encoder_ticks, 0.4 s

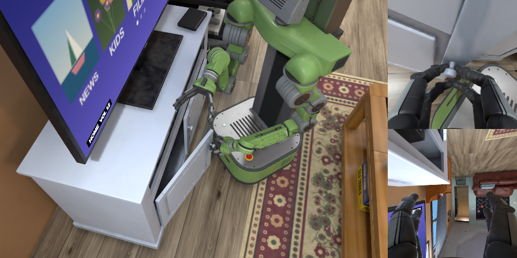R joints -34 -16 66 113 142 113 53, 474 64 820, 78 52 -34, -55 83 0, 126, tips 18 -74 147, 18 74 147, -18 74 147, -18 -74 147. L joints -8 -46 28 107 62 -82 68, 310 18 353, 25 -63 -73, -75 -61 26, 6, tips 17 9 144, 18 -13 147, -18 -6 144, -18 7 144. Torso joints 281. Camera 854 715 1821, -28 -48 -83, -86 50 0
1658,1861,2802,3331,3667,3329,2652,126,18,-74,147,18,74,147,-18,74,147,-18,-74,147,1958,1523,2362,3268,2758,1119,2817,6,17,9,144,18,-13,147,-18,-6,144,-18,7,144,281

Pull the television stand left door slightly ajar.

1658,1861,2802,3330,3667,3329,2652,126,18,-74,147,18,74,147,-18,74,147,-18,-74,147,1957,1522,2361,3268,2755,1122,2821,18,18,17,145,18,-21,146,-18,-15,144,-18,15,145,281
